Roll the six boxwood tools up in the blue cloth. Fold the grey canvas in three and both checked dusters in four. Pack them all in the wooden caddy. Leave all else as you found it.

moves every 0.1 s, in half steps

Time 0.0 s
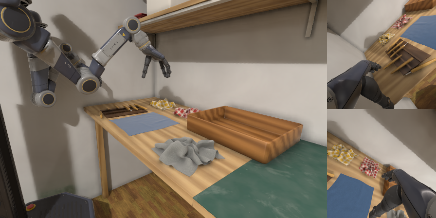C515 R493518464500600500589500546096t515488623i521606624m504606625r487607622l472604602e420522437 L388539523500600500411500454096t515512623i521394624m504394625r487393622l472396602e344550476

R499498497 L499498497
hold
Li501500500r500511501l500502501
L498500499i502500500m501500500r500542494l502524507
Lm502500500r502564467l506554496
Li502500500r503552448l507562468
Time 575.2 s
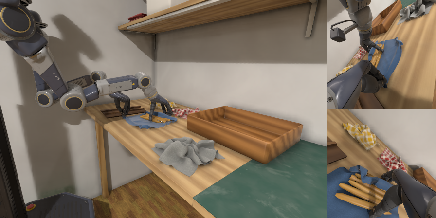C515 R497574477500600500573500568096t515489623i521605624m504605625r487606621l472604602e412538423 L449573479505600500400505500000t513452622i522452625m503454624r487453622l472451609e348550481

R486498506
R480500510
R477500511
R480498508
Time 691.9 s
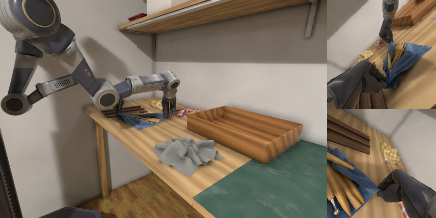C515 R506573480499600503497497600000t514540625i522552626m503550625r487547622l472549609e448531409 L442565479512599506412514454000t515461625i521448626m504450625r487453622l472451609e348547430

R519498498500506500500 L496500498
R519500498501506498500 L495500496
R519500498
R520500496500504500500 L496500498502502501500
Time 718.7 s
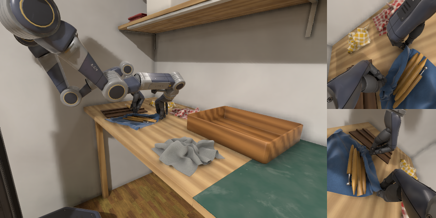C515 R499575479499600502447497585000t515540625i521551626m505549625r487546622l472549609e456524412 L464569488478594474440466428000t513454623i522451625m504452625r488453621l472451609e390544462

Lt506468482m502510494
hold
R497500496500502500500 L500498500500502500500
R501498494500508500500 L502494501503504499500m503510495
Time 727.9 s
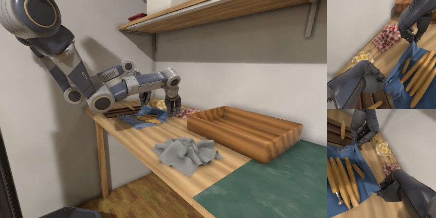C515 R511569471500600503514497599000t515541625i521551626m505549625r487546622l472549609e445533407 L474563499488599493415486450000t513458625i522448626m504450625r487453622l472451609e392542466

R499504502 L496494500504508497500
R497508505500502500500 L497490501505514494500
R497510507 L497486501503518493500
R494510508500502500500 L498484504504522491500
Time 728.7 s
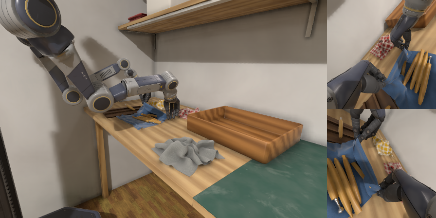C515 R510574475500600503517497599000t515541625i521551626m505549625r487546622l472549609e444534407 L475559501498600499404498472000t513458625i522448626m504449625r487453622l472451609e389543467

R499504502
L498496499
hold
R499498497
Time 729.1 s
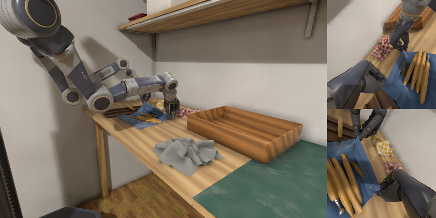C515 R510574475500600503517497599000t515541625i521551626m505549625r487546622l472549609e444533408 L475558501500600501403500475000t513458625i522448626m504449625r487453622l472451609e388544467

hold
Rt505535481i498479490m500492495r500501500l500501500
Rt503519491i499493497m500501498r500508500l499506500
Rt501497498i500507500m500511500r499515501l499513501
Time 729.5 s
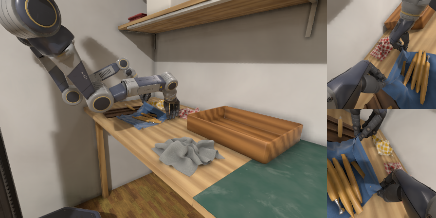C515 R510574475500600503517497599000t515542625i521553626m504550625r487548622l472551609e444533407 L475558501500600501403500475000t513458625i522448626m504449625r487453622l472451609e388544467

Rt500485500i500513500m500516501r500516500l500520500
Rt500481500i500516499m500517501l501514500
Rt500484501i500512499m500510501r501508499
Rt500494500i500504499m500503500r500505500l501503499
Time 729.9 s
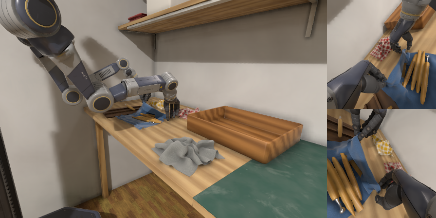C515 R510574475500600503517497599028t515525624i521569625m504568625r488565622l472569610e444533407 L475558501500600501403500475000t513458625i522449626m504449625r487453622l472451609e388543467

Rt500500501
Rt500501500l500501500
Rt500501500
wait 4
R499484497500504500500
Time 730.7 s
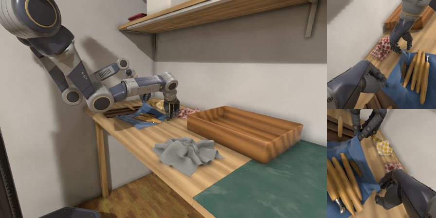C515 R510574475500600503517497599027t515526624i521568625m504567625r487567622l473570609e444533407 L475558501500600501403500475000t513458625i522449626m504449625r487453622l472451609e388543467

R499470493500506500500
R497462492500508500500
R495462491500512500500
R485466490500518500500
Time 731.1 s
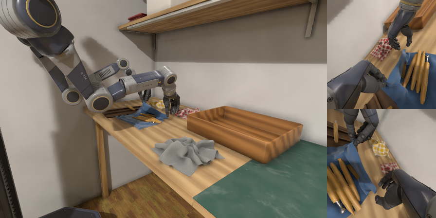C515 R510567474500600503524497597027t515526624i521568625m504567625r487567622l473570609e442534408 L475558501500600501403500475000t513458625i522449626m504449625r487453622l472451609e388543467

R475470488500524500500
R463474484500528500500
R458478482500530500500e453518486
R462482482500528500500
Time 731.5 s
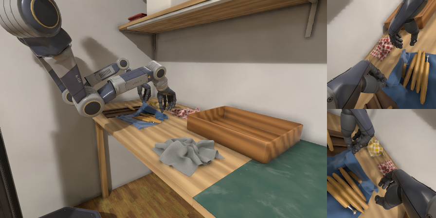C515 R503561471501600503543497590027t515526624i521568625m504567625r487568622l473570609e433538405 L475558501500600501403500475000t513458625i522449626m504449625r487453622l472451609e388543467

R469486485500524500500
R482492491
R495496497499504502500
hold
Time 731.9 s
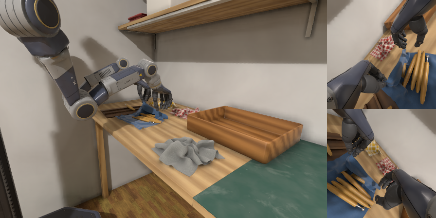C515 R499559469501600503553497585027t515526624i521568625m504567625r487568622l473570609e429540403 L475558501500600501403500475000t513458625i522449626m504449625r487453622l472451609e388543467

hold
hold
L496494498497504496500
L496490500493508492500
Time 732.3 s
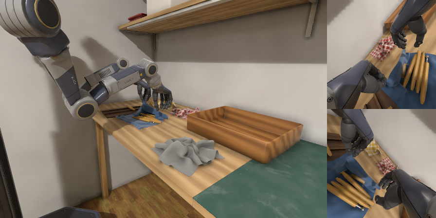C515 R499559469501600503553497585027t515526624i521568625m504567625r487568622l473570609e430540403 L475558501500600500403500476000t513458625i522449626m504449625r487453622l472451609e388543467

L496486505491510491500
L496484505491512491500
L496484503493510492500
L496488500495508493500
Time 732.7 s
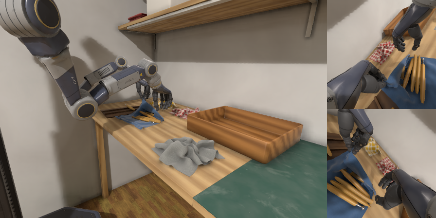C515 R499559469501600503553497585027t515526624i521568625m504567625r487568622l473570609e430540403 L474555502507600493401506484000t513458624i522449626m504449625r487453622l472451609e388543469

L497492501495506496500
hold
hold
hold
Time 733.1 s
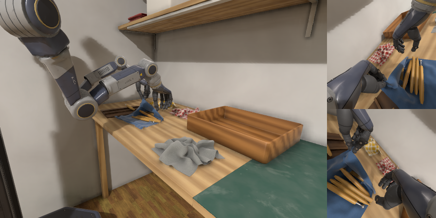C515 R499559469501600503553497585027t515526624i521568625m504567625r487568622l473570609e430540403 L474554502508599491401507486000t513458624i522449626m504449625r487453622l472451609e388543469

hold
hold
hold
R484502506497502505500t500504500i500497500m500496500r500496500l500496500
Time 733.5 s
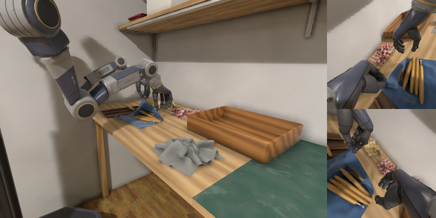C515 R498559469500600502553498585027t515526624i521568625m504567625r487567622l473570609e429540403 L474554502508599491401507486000t513458624i522449626m504449625r487453622l472451609e388543469

R468506511498504513500t500505500i500496500l500495500 L499500497500502500500
R458508517498506517500m500496500 L499500497500504500500
R453508519497508521500i500499500m500499500 L498498499500504500500
R452508521497508521500t501508498i500497499m500498499 L498498499500504500500
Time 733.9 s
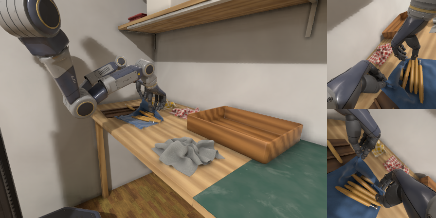C515 R489561474487599501557507582018t515531624i521564625m504563625r487564622l473565609e428539405 L474554502508599490401507489000t513458624i522449626m504449625r487453622l472451609e388543469

R455510520499508520500t500502500i500499500m500499500 L498498499500506500500
R463512517499506515500t500506498i500497499m500498499 L499498497500506500500
R473512514499504511500t499496501i500500501m500501501 L499498497500506500500
R486516511 L499498497501508498500
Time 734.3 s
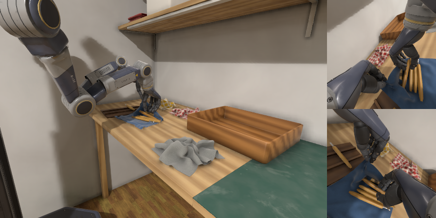C515 R481564478477597500559514579013t515534624i521562625m504562625r487564622l473565609e426538406 L474554502508599490400507493000t513458624i522449626m504449625r487453622l472451609e388542470

R496518509i500501501 L498498499501510498500
R501518507 L500498500500510500500t507465481
R504518506 L501498498500508500500
R505516507 L499498497
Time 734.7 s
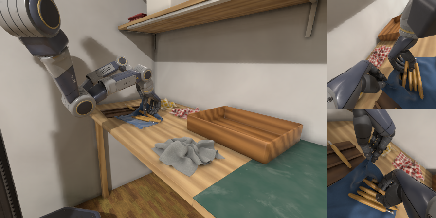C515 R481568479476597500559514579017t515531624i521563625m504563626r487564622l473565609e426538406 L474554502507599490400507500000t513458624i522449626m504449625r487453622l472451609e389542471

R504514506
R503512504
R501508503m500500499
R500504500
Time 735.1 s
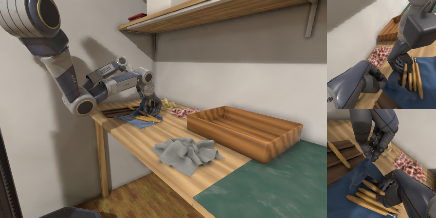C515 R482571481477597501559514579017t515531624i521563625m504563625r487564622l473565609e427538406 L474554502507599490400507500000t513458624i522449626m504449625r487453622l472451609e389542471

hold
hold
hold
hold
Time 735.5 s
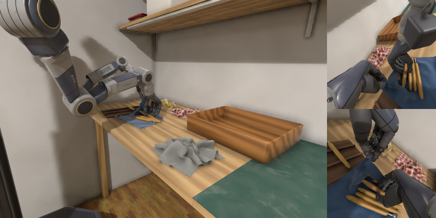C515 R482571481477597501559514579017t515531624i521563625m504562625r487564622l473565609e427538406 L474554502507599489400507500000t513458624i522449626m504449625r487453622l472451609e389542471

Rm500501501
hold
hold
hold
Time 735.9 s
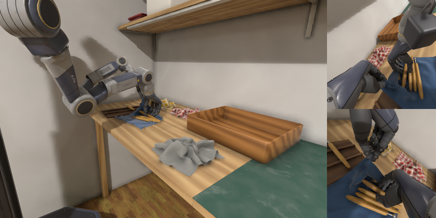C515 R482571481477597501559514579017t515531624i521563625m504563625r487564622l473565609e427538406 L474554502507599489400507500000t513458624i522449626m504449625r487453622l472451609e389542471

Rm499500500
hold
hold
hold
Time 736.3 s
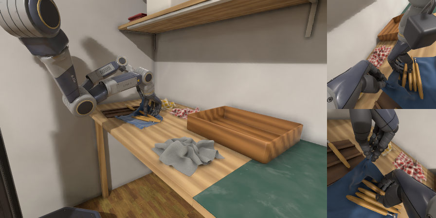C515 R482571481477597501559514579017t515531624i521563625m503563625r487564622l473565609e427538406 L474554502507599489400507500000t513458624i522449626m504449625r487453622l472451609e389542471

hold
hold
hold
Rm501500500
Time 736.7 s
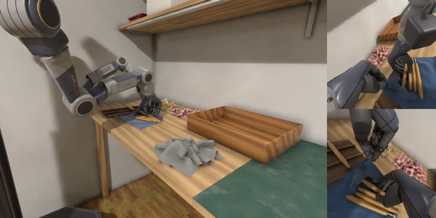C515 R482571481477597501559514579017t515531624i521563625m503563625r487564622l473565609e427538406 L474554502507599489400507500000t513458624i522449626m504449625r487453622l472451609e389542471

hold
hold
hold
hold
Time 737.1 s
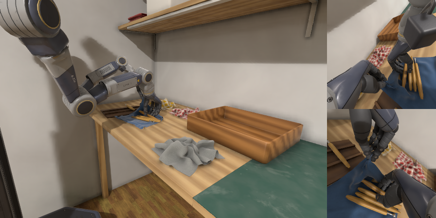C515 R482571481477597501559514579017t515531624i521563625m504563625r487564622l473565609e427538406 L474554502507599489400507500000t513458624i522449626m504449625r487453622l472451609e389542471

R500502500
R500506500
R500506500m500501501 L499498497
R501506498
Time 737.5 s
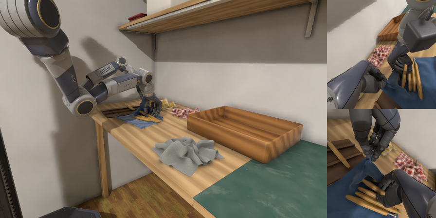C515 R482572481477597501559514579017t515531624i521563625m504562625r487564622l473565609e427538406 L474554502507599489400507500000t513458624i522449626m504449625r487453622l472451609e389542471

R501504498m499501501
Rm499501500
hold
hold
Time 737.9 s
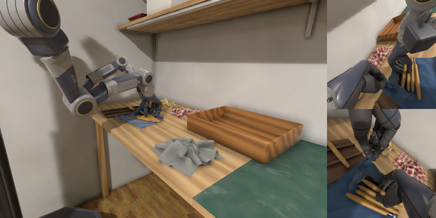C515 R483573481477597501559514579017t515531624i521563625m504562625r487564622l473565609e427538406 L474554502507599489400507500000t513457624i522449626m504449625r487453622l472451609e389542471

Rt500502500i500497500m500498500r500497500l500497500
Rt500505500i500495500m500495500r500494500l500494500
Ri500494500m500495500
Rt500505500i500494500m500501500r500494500l500494500
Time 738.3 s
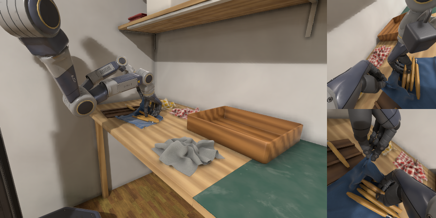C515 R483573481477597501559514579011t515532625i521559626m504559626r487558622l472560609e427538406 L474554502507599489400507500000t513457624i522449626m504449625r487453622l472451609e389542471

Rt500505499i500497499m500498499r500494500l500494500
Rt501517495i499491497m501495498r500494500l500495500
Rt503528489i499486494m501491497r501495498l500496500
Rt503531486i499484493m501492497r501494497
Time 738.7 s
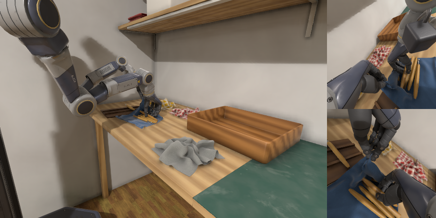C515 R483573481477597501559514579008t516534625i521558626m504557625r487554623l472554610e427538406 L474554502507599489400507500000t513457624i522449626m504449625r487453622l472451609e389542471

hold
Rt502530487m500493497r501496498
hold
hold
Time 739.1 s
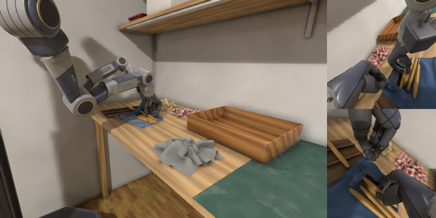C515 R483573481477597501559514579007t517535625i521558626m504556625r488554621l472553610e427538406 L474554502507599489400507500000t513457624i522449626m504449625r487453622l472451609e389542471

hold
hold
R499496497499500497500 L496500498
R500492496497500496500 L494504499500498500500
R498486495497500496500 L490506497500496500500
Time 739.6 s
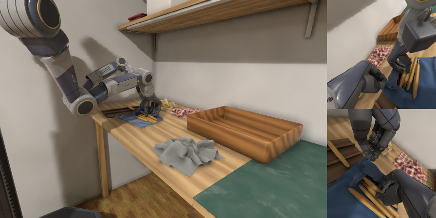C515 R483572481478598499559514579007t517535625i521558626m504556625r488554621l472553610e427538406 L474555502507599489400507499000t513457624i522449626m504449625r487453622l472451609e388542471

R498482495496500494500t501526489i499484494r500497499 L490506497500496500500
R499484493496498494500t500522492i499487495m500495498r500498499 L490506497502496501500
R499488493498498495500 L492506498
R503490493497500496500 L494506499500498500500
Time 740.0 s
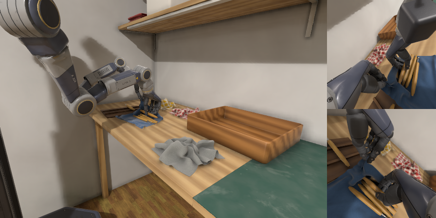C515 R483569480482598497559513579008t517535625i521558626m504556625r488554621l472553610e426538406 L472556502507599490400507497000t513457624i522449626m504449625r487453622l472451609e387543470

R505490489497500496500 L493504501
R508492488 L494504499500498500500
R509494486500498496500 L494504499
R512494484 L494502499500498500500
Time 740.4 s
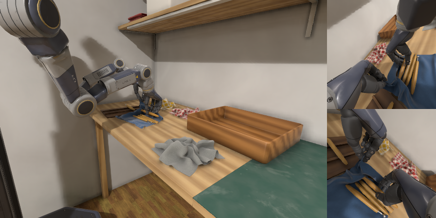C515 R485568478485599496559513580008t517535625i521559626m504556625r488554621l472553610e427538406 L470558502507599490400507495000t513457624i522449626m504449625r487453622l472451609e385544469

R515494483502500496500e498502499 L494502499
R515494483502500496500 L494504499
R513494482501500494500 L493504501500498500500
R515496483 L493502501
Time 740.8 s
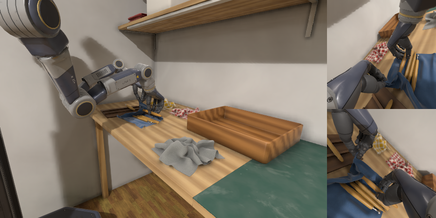C515 R488567475487599496559511580008t517535625i521558626m504556625r488554621l472553610e427539405 L469558502508599490400507494000t513457624i522449626m504449625r487453622l472451609e384545468

R514496485502500496500 L496502500
R513494486502500496500 L496502498
R511496486502500496500 L496502500
R508498488
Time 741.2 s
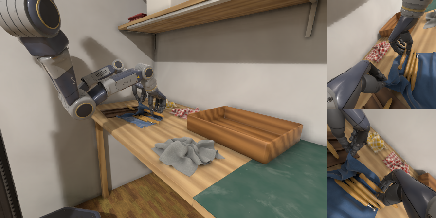C515 R491566472490599497560508580008t517535625i521559626m504556625r488554621l472553610e427540403 L469559503508599490400507493000t513457624i522449626m504449625r487453622l472451609e384545468

R506498492501500498500 L496500498500498500500
R504498495
hold
R499498497
hold
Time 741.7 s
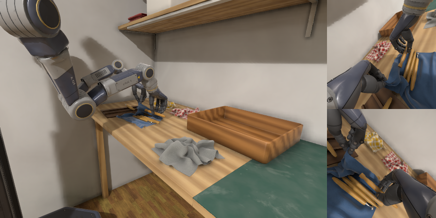C515 R492566470491600498560507580008t517535625i521559626m504556625r488554621l472553610e428540403 L468559503508599490401507493000t513457624i522449626m504449625r487453622l472451609e383545468

hold
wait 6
R496498498
R487498496501502498500
R472498493503504495500
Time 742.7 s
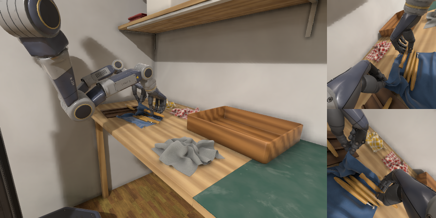C515 R491566470492600498561506579008t517535625i521559626m504556625r488554621l472553610e427540402 L468560503508599490401507493000t513457624i522449626m504449625r487453622l472451609e383545468

R460496492503506493500
R455496492503506493500
R453496492503506495500
R452498494503508495500
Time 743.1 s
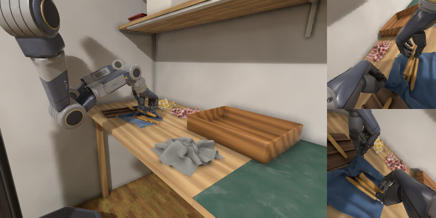C515 R481565469498600501565501576008t517535625i521559626m504556625r488554621l472553610e422544394 L468559503508599490401507493000t513457624i522449626m504449625r487453622l472451609e383545468

R452504499503508495500t501523491i500486495m500494498
R449510504503506493500t500522492
R446514507503506493500
R446518507504508495500
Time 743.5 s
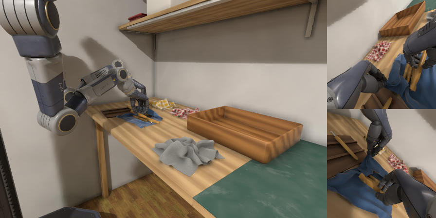C515 R471567470503600503568496573008t517535625i522558626m503556625r488554621l472553610e418547385 L468559503508599490401507493000t513457624i522449626m504449625r487453622l472451609e383545468

R457522506504506497500t501523491m501494497
R471522504502504496500t501522491i498487495
R486520502
R496518500t500522492
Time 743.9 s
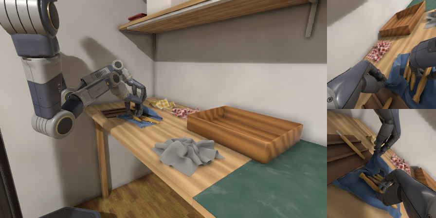C515 R465572471505600505571493570007t517535625i520559626m504556625r488554621l472553610e417548381 L468559503508599490401507493000t513457624i522449626m504449625r487453622l472451609e383545468

R498516499
R499512497
R499506497
hold
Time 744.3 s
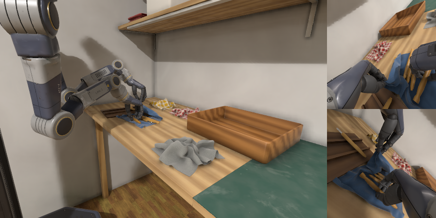C515 R465575471505600505571493570007t517535625i520558626m504556625r488553621l472553610e418549380 L468559503508599490401507493000t513457624i522449626m504449625r487453622l472451609e383545468

hold
R499500497t500520493i500488496m500496498r500499500l500501500
R497500496t499510496i501495498m500501499r500504500l499506500
Rt498499499i501502499m500506500l498510500
Rt498495500i500505499m500507500r500509500l500509500
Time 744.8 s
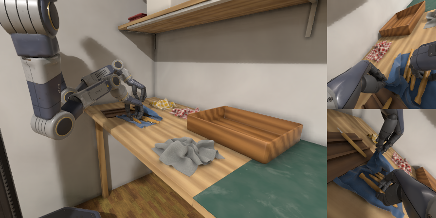C515 R464575471505600505571493570010t517535624i521560626m504559625r487557621l472558610e418549379 L468560503508599490401507493000t513457624i522449626m504449625r487453622l472451609e383545468

Rt498494500m500506500r500509500l500507500
Rt498494500i500504500m500503500l501505500
Rt499495500i500501500r500502500
Rt499496500
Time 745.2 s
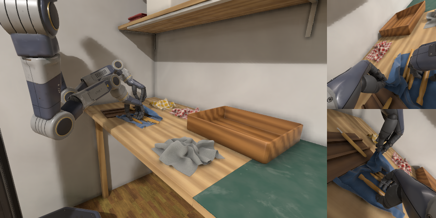C515 R464575471505600505571493570020t515529624i521565625m504564625r487565621l472566610e418549379 L468559503508599490401507493000t513457624i522449626m504449625r487453622l472451609e383545468

hold
Rt500498501m501501501
Rt500499501
R499496497t500500501
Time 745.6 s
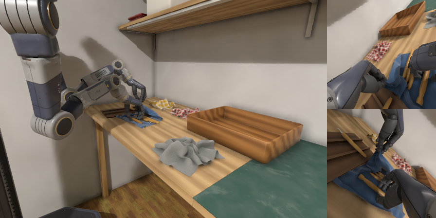C515 R464575471505600505571493570021t514528624i521564625m504564625r487564621l472566610e418549379 L468559503508599490401507493000t513457624i522449626m504449625r487453622l472451609e383545468

R499486497
R498474499t501501500m499500500 L499496497
R498468499 L497494496
R506468496500498500500t501499499i500502500m499502499r500503500l500502500 L495494496
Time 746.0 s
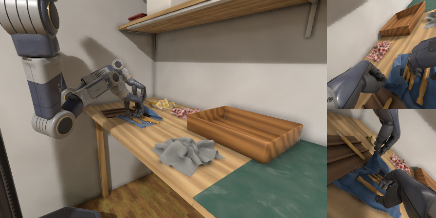C515 R464570471505600505571493570021t515528625i521564625m504565626r487564621l472566610e418548381 L468559503508599490401507493000t513457624i522449626m504449625r487453622l472451609e383545468

R521466493499494502500 L495496493
R542466487498492504500t500499500r500502500e499490530 L495494491
R564466482496488503500 L496494489
R575468483494484504500 L495494487
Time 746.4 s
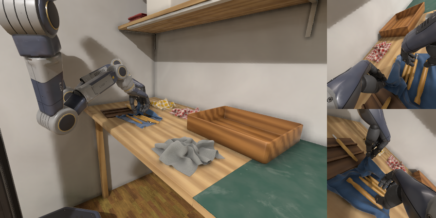C515 R473563469503600503566496575024t515527624i521566625m504567625r487567621l472568610e418547387 L467558501508599490401507493000t513457624i522449626m504449625r487453622l472451609e383545467

R578476491494484504500 L495494487
R572484502496484505500 L495496487
R565492514496486505500 L495498487
R558498522494488504500 L495498488
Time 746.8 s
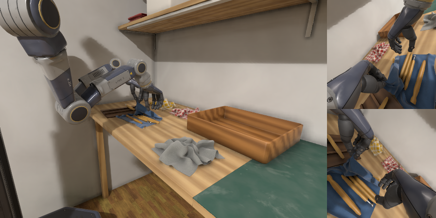C515 R489559469499600499557502582024t515527625i521566625m504567625r487567621l472568610e425541400 L466557499508599490401507493000t513457624i522449626m504449625r487453622l472451609e382546466

R555500524495490502500 L495498488
R551498523495492502500 L496500489
R542498518496494503500 L495498491
R530498512497494501500 L496498494
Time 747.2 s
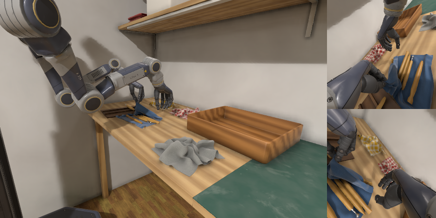C515 R500560474496600494551507586024t515527625i521566625m504567625r487567621l472568610e434534410 L466557497508599490401507493000t513457624i522449626m504449625r487453622l472451609e381546465

R513498504
hold
R499498497
hold
